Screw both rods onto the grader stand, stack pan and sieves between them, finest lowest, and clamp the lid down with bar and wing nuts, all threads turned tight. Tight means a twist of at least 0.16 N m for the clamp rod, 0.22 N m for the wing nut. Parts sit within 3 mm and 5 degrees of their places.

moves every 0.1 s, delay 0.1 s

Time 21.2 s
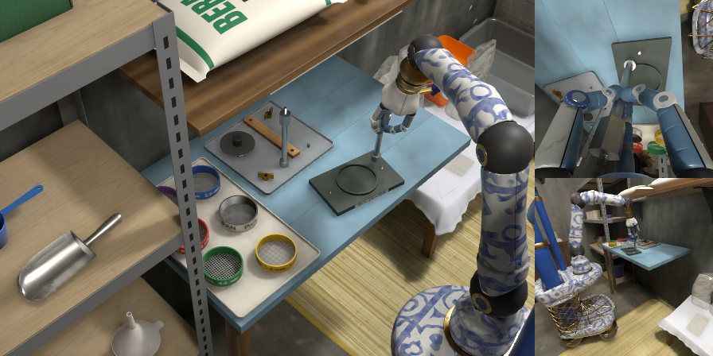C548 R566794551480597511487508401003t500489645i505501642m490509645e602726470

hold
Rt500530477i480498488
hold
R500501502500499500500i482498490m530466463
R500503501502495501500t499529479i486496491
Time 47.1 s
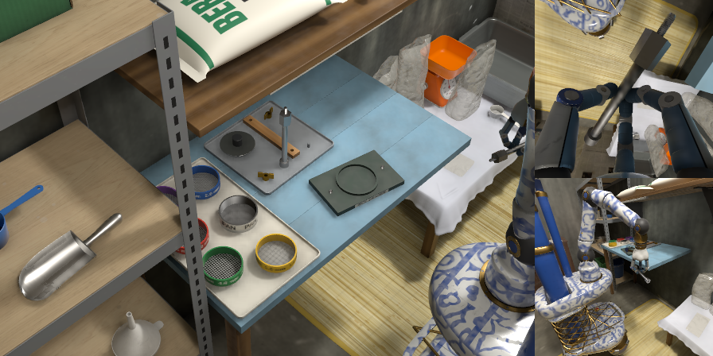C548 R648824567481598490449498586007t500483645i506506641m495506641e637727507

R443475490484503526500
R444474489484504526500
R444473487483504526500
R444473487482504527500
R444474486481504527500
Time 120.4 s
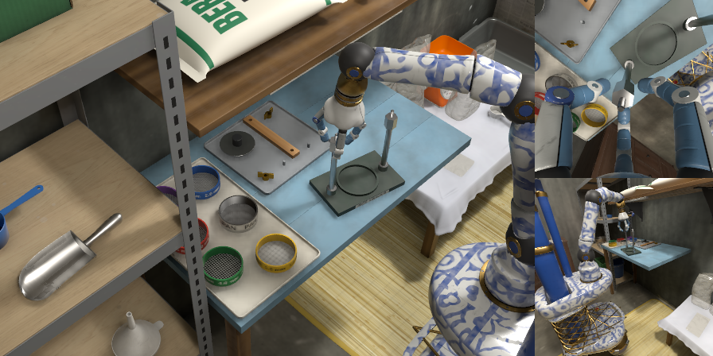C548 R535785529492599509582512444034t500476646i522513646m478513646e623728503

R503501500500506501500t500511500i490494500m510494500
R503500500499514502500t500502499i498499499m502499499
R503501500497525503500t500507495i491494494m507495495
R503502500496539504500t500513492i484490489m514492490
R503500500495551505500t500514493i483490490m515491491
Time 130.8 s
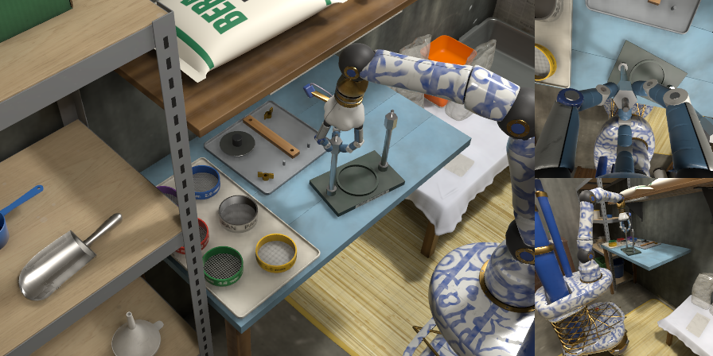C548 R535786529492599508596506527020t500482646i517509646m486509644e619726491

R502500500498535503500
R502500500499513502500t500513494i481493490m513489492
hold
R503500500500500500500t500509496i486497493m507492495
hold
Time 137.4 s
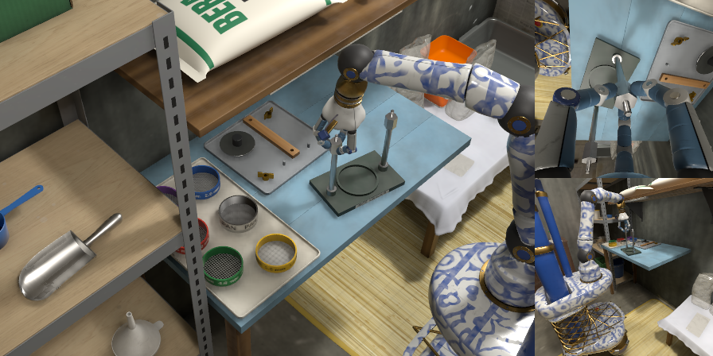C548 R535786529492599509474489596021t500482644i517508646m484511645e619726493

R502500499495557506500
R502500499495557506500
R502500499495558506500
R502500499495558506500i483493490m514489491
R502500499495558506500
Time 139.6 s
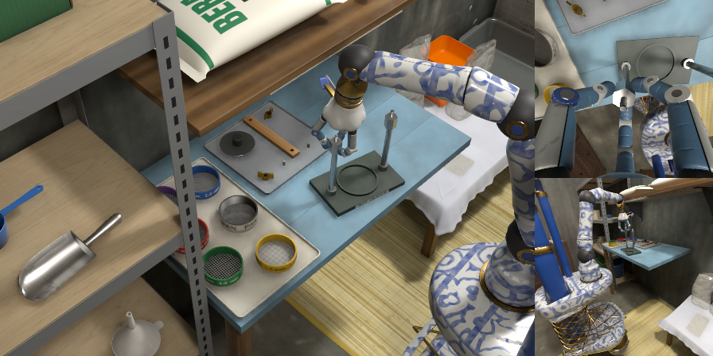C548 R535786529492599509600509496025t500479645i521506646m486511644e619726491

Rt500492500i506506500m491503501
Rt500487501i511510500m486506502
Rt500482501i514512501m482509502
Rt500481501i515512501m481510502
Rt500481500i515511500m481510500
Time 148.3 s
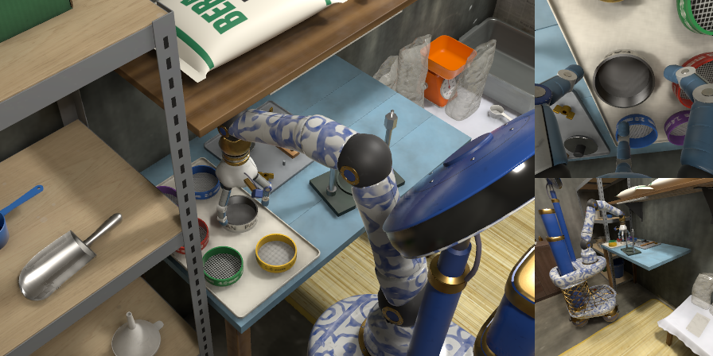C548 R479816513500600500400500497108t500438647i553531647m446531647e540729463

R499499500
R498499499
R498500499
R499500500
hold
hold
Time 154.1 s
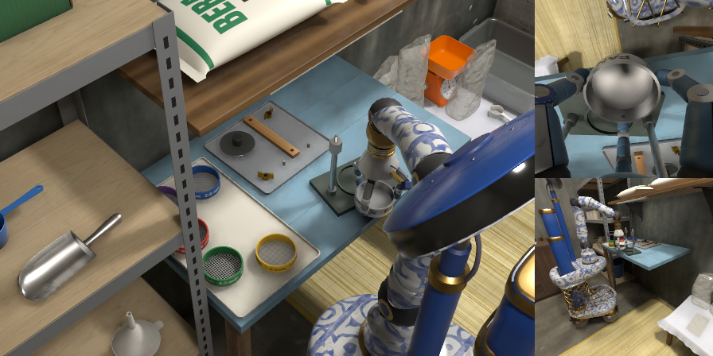C548 R559816520500600499400500495084t500446647i543524647m459523647e569722445

R487501536
R481502535
R483501529
R487501521
R493500511
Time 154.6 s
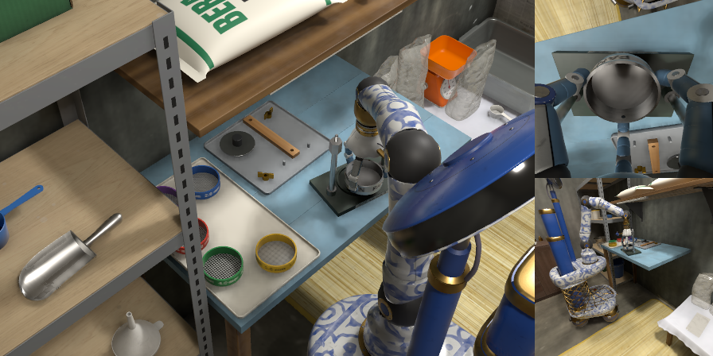C548 R552817538501600499400501497084t500446647i543524647m459523647e559725463

hold
hold
R500500500
hold
R499501502
R498502503
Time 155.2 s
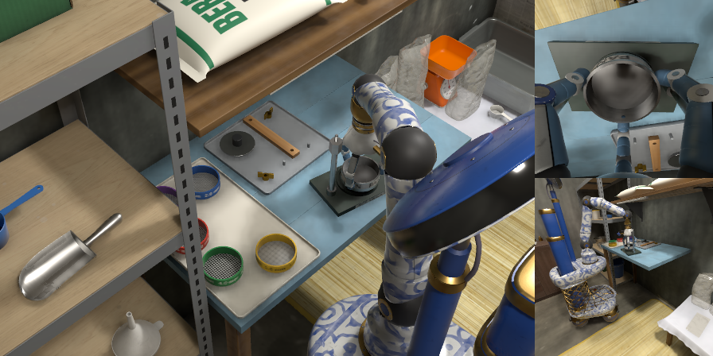C548 R551818539501600500400501497084t500446647i543524647m459523647e558725464

R497503504
R497503504
R498504503
R500504501
R500504500
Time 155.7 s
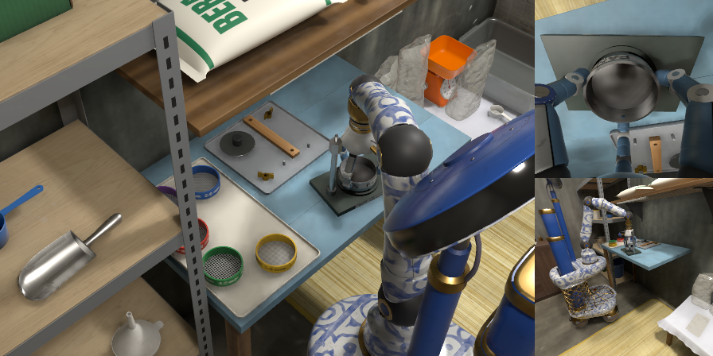C548 R550820541501600500400501497084t500446647i543524647m459523647e557726466

R500503500
R500504500
R500504500
R500504500
R500504500
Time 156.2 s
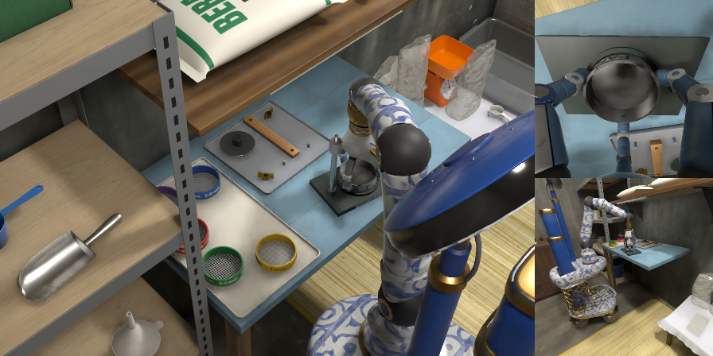C548 R550822541501600500400501497084t500446647i544524646m459523646e557726467

R500500500
hold
R500500500
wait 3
Ri477487495m522488495
Rt500508500i489493499m511494499
Rt500499500i500500501m500500501
Ri501500500m499500500
Rt500499500i501501500m499501500
Rt500498500i501501500m499501500
Rt500497500i502501500m498501500
Rt500491500i509505500m489507500
Rt500493500i508505500
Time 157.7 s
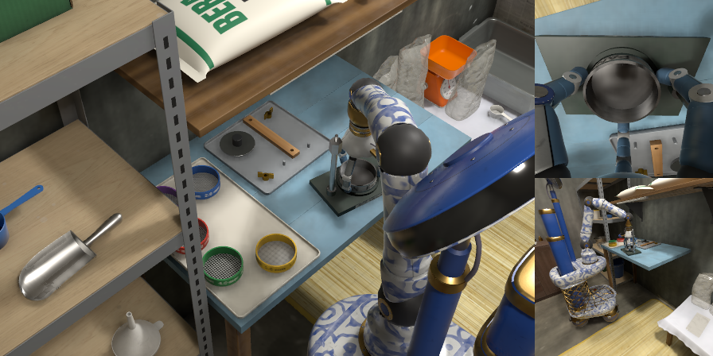C548 R550822541501600500400501497092t500442647i547526647m456525647e557726466

Rt500497500
Rt500501500
Rt500502500
Ri500501500
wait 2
R500496500
R500490499
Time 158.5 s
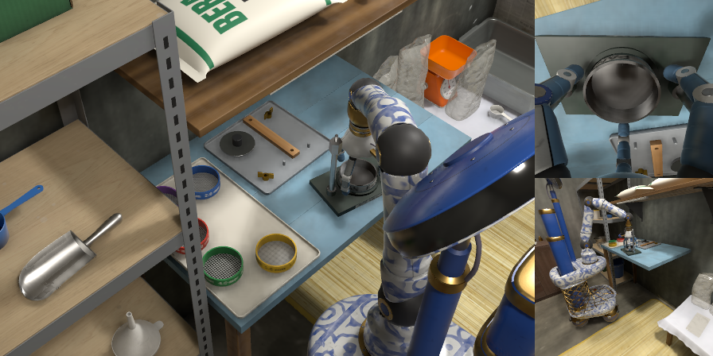C548 R550822541501600500400501497108t500438647i553531647m446531647e557726466

R501485498500501500500
R502482495
R505483484499504500500
R508487468499507501500
R506493454499509501500
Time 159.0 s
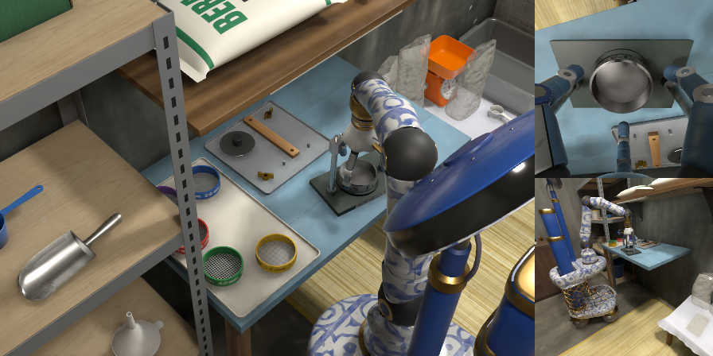C548 R551814536500600499400500501108t500438647i553531647m446531647e561724457

R498498445498510500500
R484502444498508499500
R470504447498505499500
R457505454
R448506462499498500500
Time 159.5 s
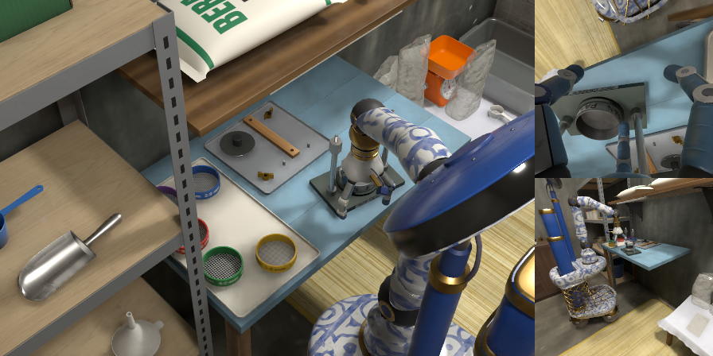C548 R544814509501600499401501515108t500438647i553531647m446531647e572723438

R442505468499495500500
R440503471499493501500
R439502471500492501500
R440502468500492502500
R449502470500493502500
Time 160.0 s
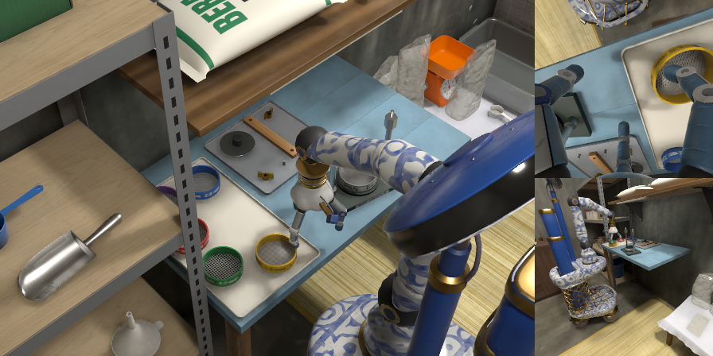C548 R514816492502600499400502505108t500438647i553531647m446531647e567722441

R463502476500495502500
R477501484
R489500493
R497500499499499501500
hold
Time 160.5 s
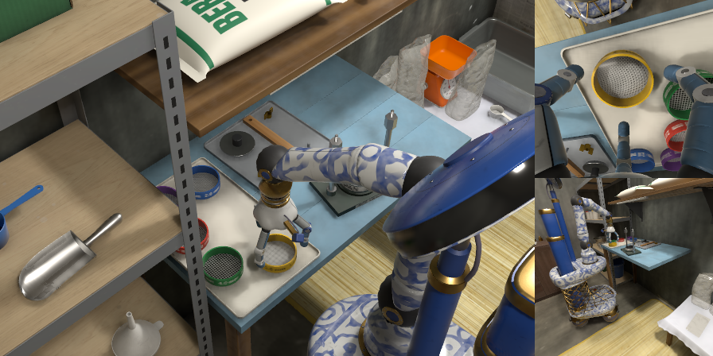C548 R501816484501600500400501499108t500438647i553531647m446531647e564722443

R500500500
hold
R501503500
R503508500501500500500
R503513501
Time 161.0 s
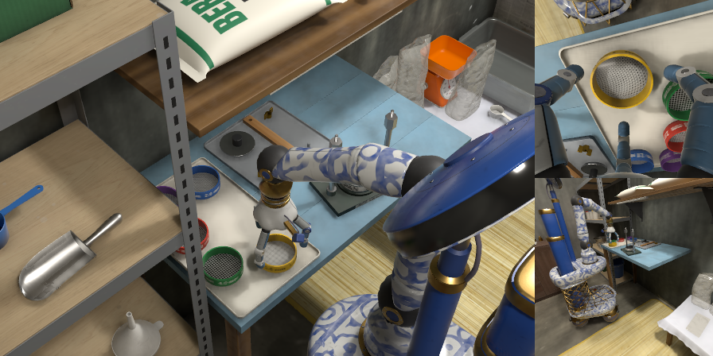C548 R501817484500600499400500498108t500438647i553531647m446531647e564722443

R502516500
R501516500
R501512500
R500506500
R500502500
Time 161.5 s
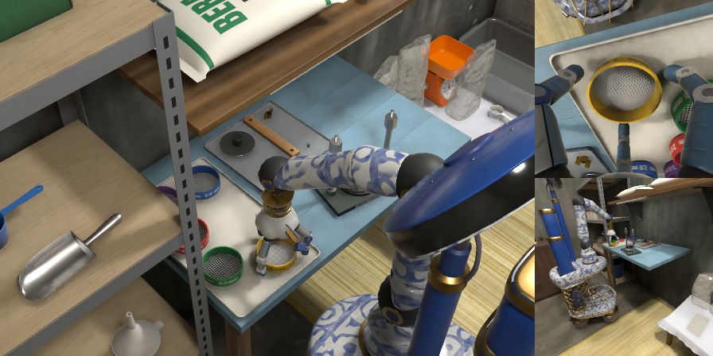C548 R502825484500600500400500498108t500438647i553531647m446531647e562723445

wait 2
Rt500503500i498499500m502499500
Rt500509500i493496500m507496500
Rt500511500i490494500m510494500
Rt500509500i490494500m510494500
Rt500505500i496498500m504498500
Rt500493500i499500500m501500500
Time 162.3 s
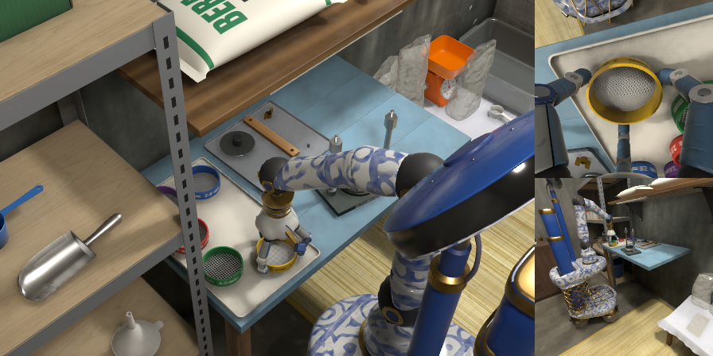C548 R502825484500600500400500498088t500448647i545526647m455526647e562723445

Rt500501500i489494499m511494499
Rt500511499i479488496m521488496
Rt500519498i473485494m527485494
Ri475487494m525486494
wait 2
Ri476487494
hold
R500498500
R500494500
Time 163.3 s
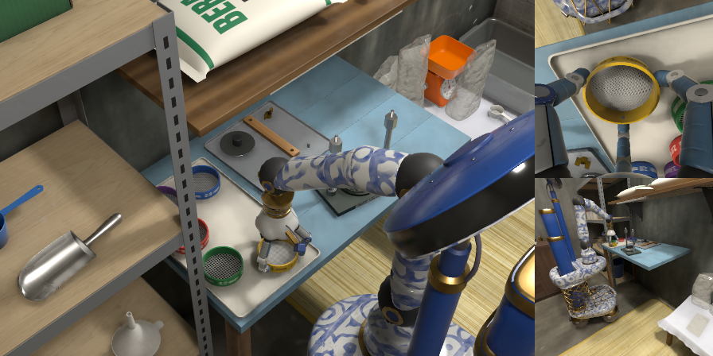C548 R502825484500600500400500498085t500446647i542524646m457524646e562723445

R500488500500499501500
R500481500
R500478501
R501482500
R500488500
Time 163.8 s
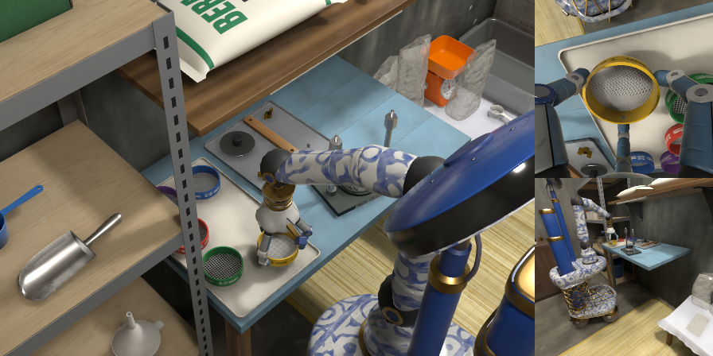C548 R502817484499600500400499498085t500446647i542524646m457524646e565722442

R500494500
hold
hold
hold
R502500502
R511500509
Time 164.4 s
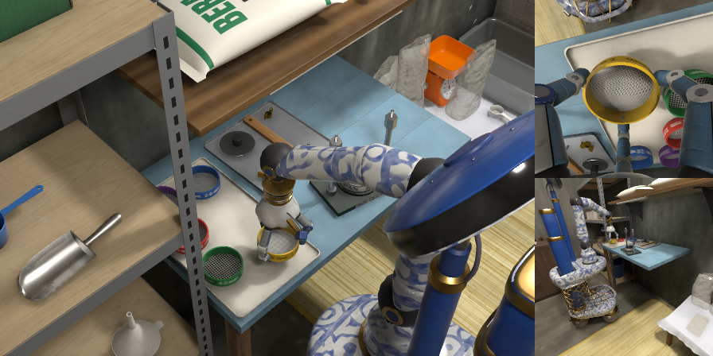C548 R502815484499600500400499497085t500446647i542524646m457524646e566722442

R522501518499500499500
R536502527
R547503533499500498500
R553501532499500498500
R556500530499500498500
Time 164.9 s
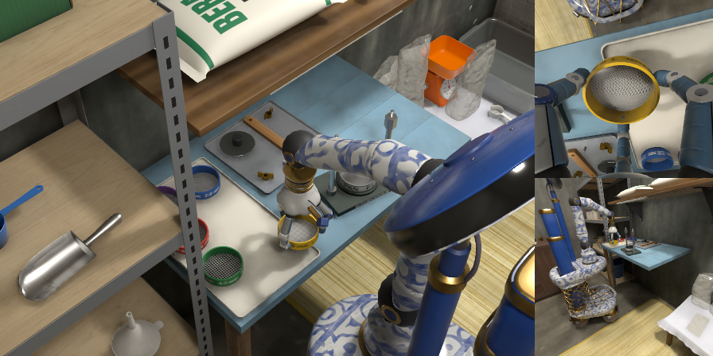C548 R518816496501600498400500497085t500446647i542524646m457524646e569722441

R557497527
R557495526
R556492529
R552491533501501499500
R542491537
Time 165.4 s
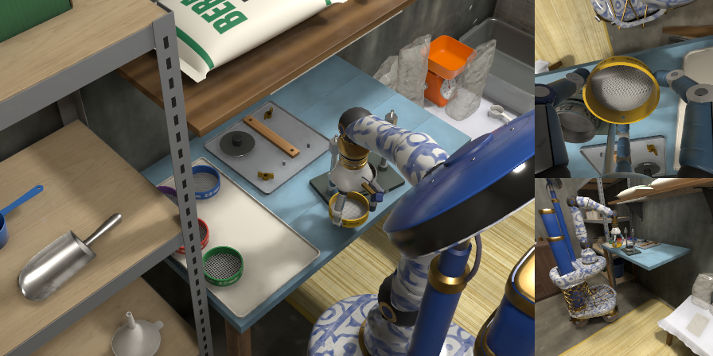C548 R547814511500600497400500497084t500446647i542524646m457524646e571723441

R531492539502500499500
R513495537
R497498534m524485494
R485501534
R481502533
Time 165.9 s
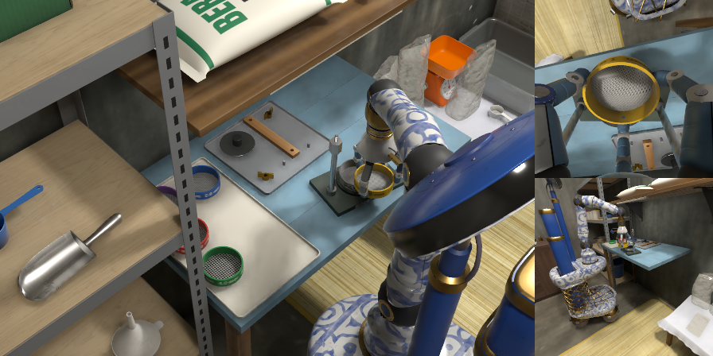C548 R556811530501600498400501498084t500446647i542524646m457524646e563723456

R484501526
R488500518
R494500510
hold
hold
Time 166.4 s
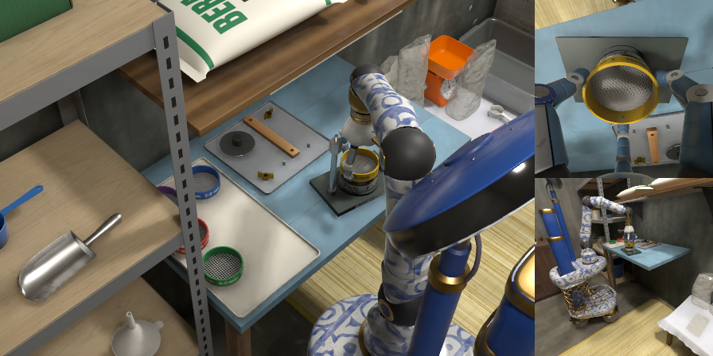C548 R550812540501600499400501498084t500446647i542524646m457524646e558725463

hold
R500501500501500500500
R500503499
R500504499
R500505500
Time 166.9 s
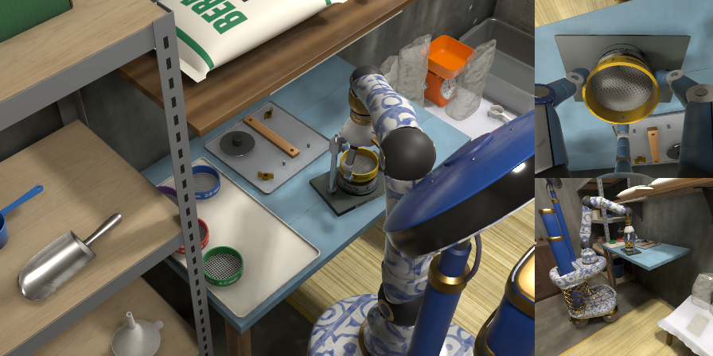C548 R550813540501600500400501498084t500446647i542524646m457524646e558725463

R500504500
R500504500
R500503499
R500504499
R500504499
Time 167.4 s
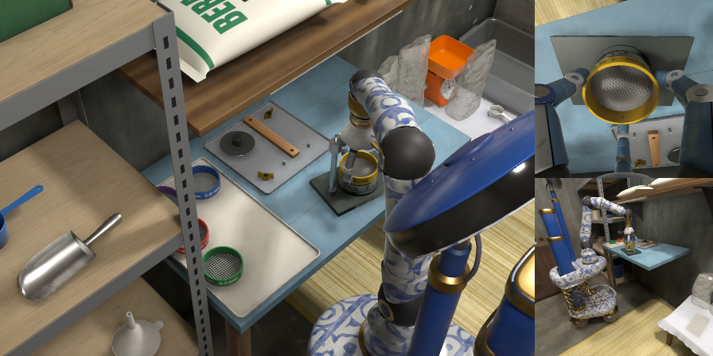C548 R550815540501600500400501498084t500446647i542524646m457524646e558725464

R500504500
R500503500i477486495
R500500500
hold
hold
R500500500
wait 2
Ri478487495m523487495
Rt500508500i489494499m511494499
R500500500500500499500t500499500i500500501m500500501
Ri501500500m499500500
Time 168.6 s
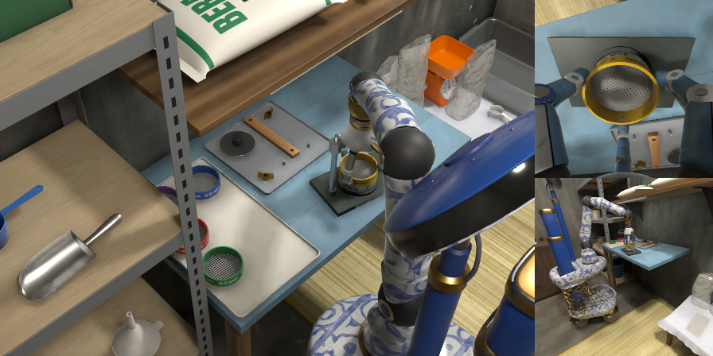C548 R550816540501600500400501498085t500445647i542524647m457524646e557725464

Rt500499500i501501500m499501500
Rt500498500i501501500m499501500
Rt500497500i502501500m498501500
Rt500491500i511506500m490506500
Rt500494500i510506500m491506500
Rt500498500
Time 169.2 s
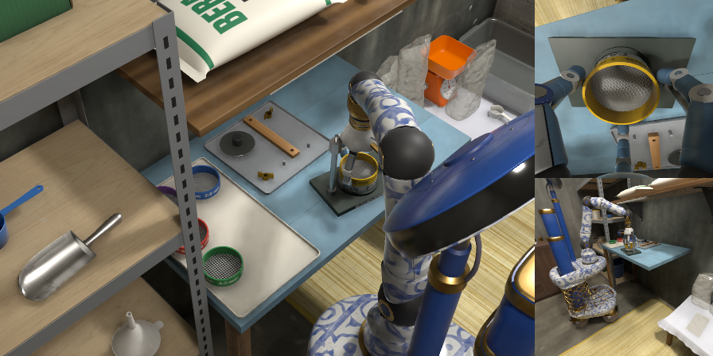C548 R550816540502600500400502498105t500436647i551529647m448529647e557726464

Rm498502500
hold
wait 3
R500496500
R500490500
R500484498
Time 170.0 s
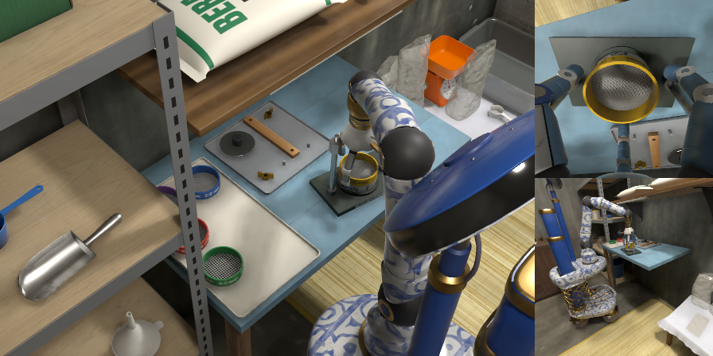C548 R550814540502600500400502498108t500438647i554531647m446531647e558725463

R501479495
R503480485
R506485471
R506492456499499501500
R504499447
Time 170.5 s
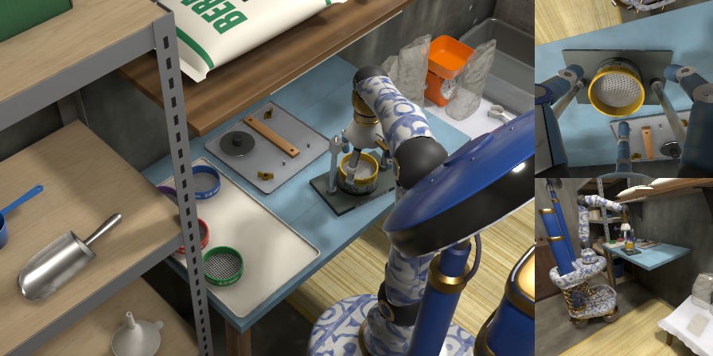C548 R552806528501600500400501497108t500438647i554531647m446531647e565723450

R495504448498498501500
R484507456498497500500
R469508468498497500500
R455508480498497500500
R444508491499497500500
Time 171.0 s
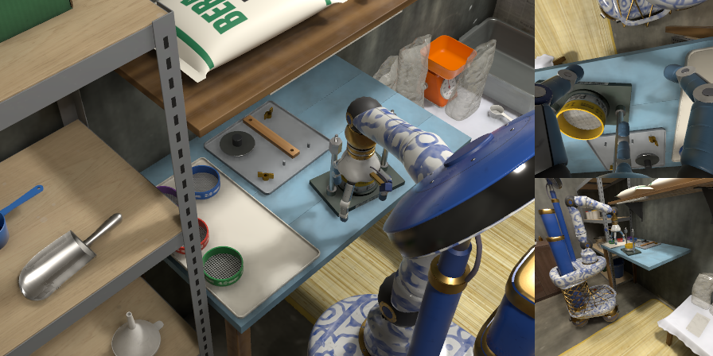C548 R543809509501600499400501494108t500438647i554531647m446531647e574723437

R437508499499497500500
R435507505499497500500
R434506508499497501500
R433506509500497501500
R433506509
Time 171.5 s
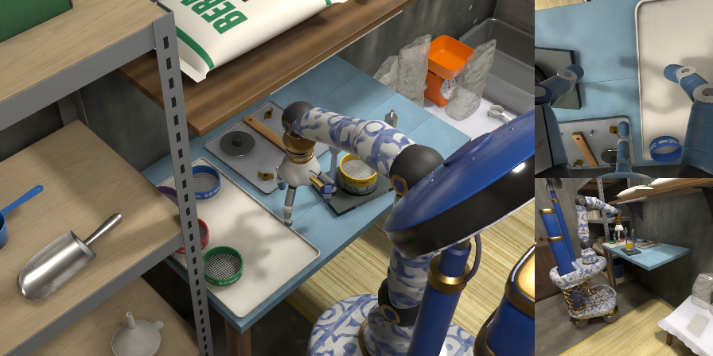C548 R508812510503600498401503488108t500438647i554531647m446531647e556724453

R433506510500498501500
R434505510
R433505510501498502500
R433505510
R434505509
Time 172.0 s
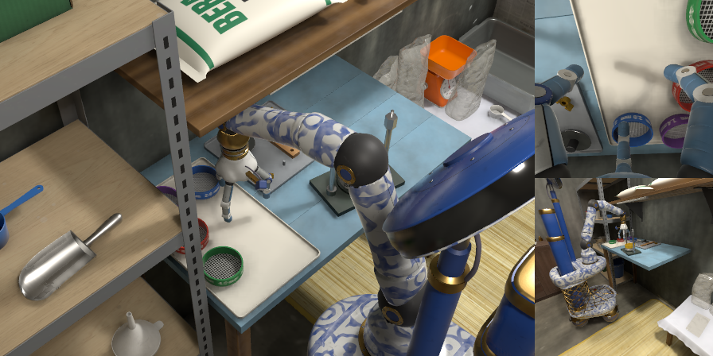C548 R473814515503600499401503485108t500438647i554531647m446531647e534733467

R433505509501498502500
R433505508
R434505508501498502500
R442505507
R456505505501498502500
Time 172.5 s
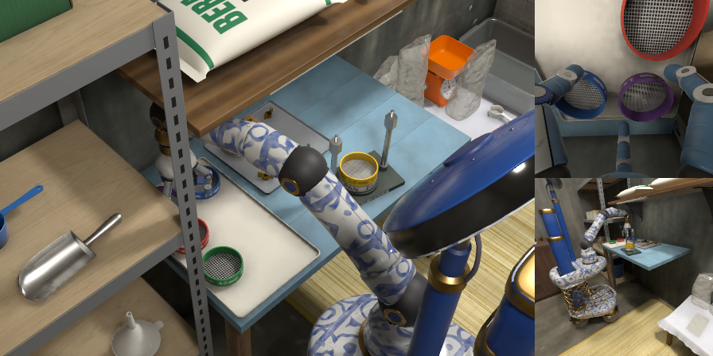C548 R440816519502600500402502482108t500438647i554531647m446531647e509756478

R473503503
R488502502
hold
hold
R500501500
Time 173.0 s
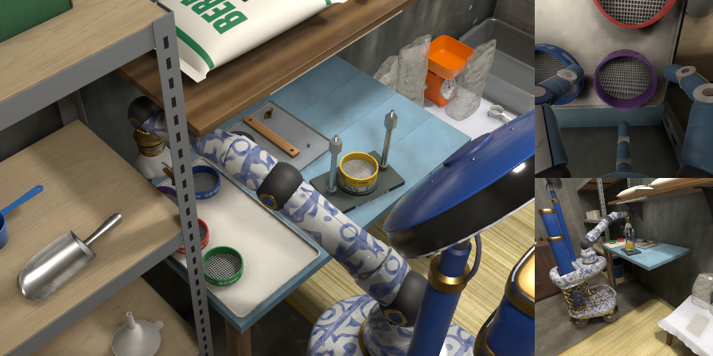C548 R433817520501600500402501481108t500438647i554531647m446531647e503765480

R500504500
R500508499499500501500
R501513499
R501515499
R500513499
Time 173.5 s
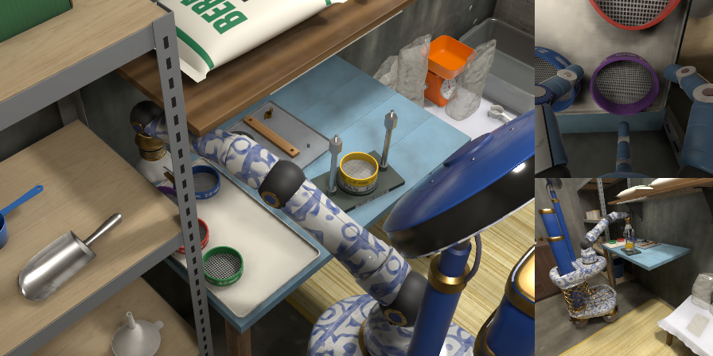C548 R434822520500600500402500481108t500438647i554531647m446531647e504763480

R500508500
R500503500
hold
hold
Rt500507500i496498500m504498500
Rt500512500i491495500m509495500
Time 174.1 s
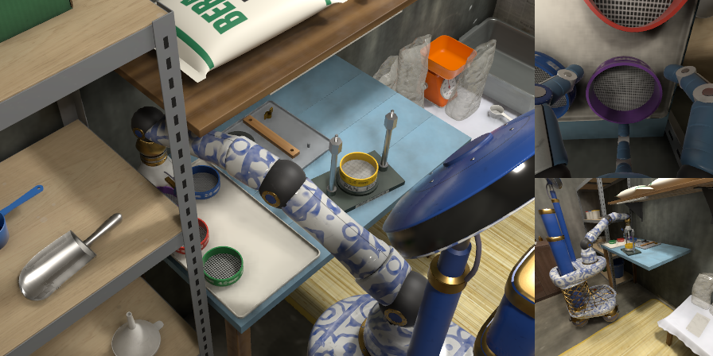C548 R433825520500600500402500481108t500438647i554531647m446531647e504763480

Rt500512500i490495500m510495500
Ri490495500m510494500
Rt500492500i496498500m504498500
Rt500495500i495497500m504497500
Rt500505499i485492498m515492498
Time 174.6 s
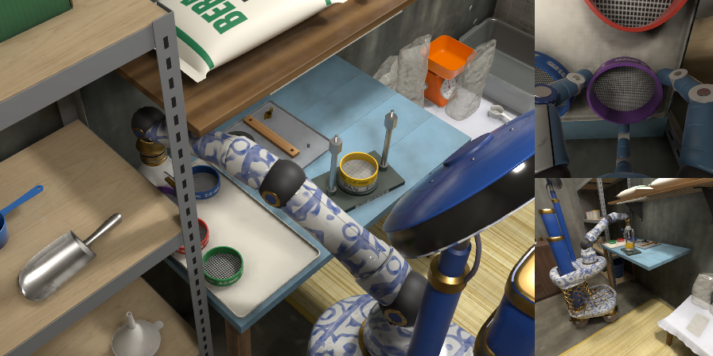C548 R433825520500600500402500481090t500445647i546526647m454526647e504763480

Rt500518498i475486495m525486495
Rt500518498i473486494m527486494
hold
hold
Ri474488494m527488494
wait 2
R500497500
R500492500
R501485500
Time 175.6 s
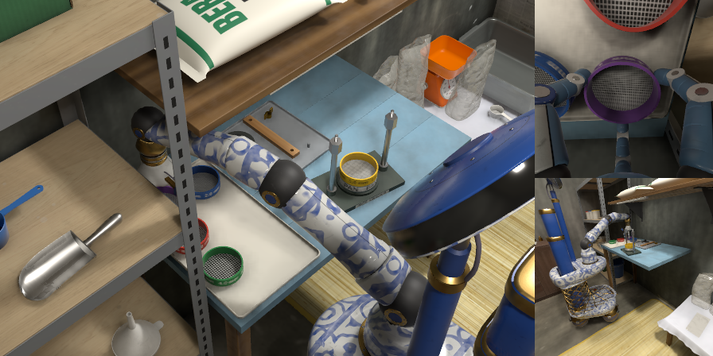C548 R433824520500600500402500481085t500448647i544523647m456523647e504763480

R501479500
R501479499
R500484499
R500491500
R500496500
